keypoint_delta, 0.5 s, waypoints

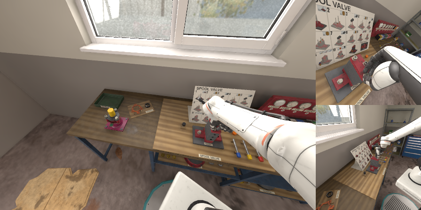R 363 585 355, 0 100 0, 95 0 32, 6, tips 22 55 175, 33 81 177, 8 84 177, -14 57 91, -30 56 82. Base. Camera 807, 0 73 69, 100 0 0

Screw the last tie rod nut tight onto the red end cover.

R502500503511500521491500478t504532485i497485494m499482492r500501492l500502493 B500500500
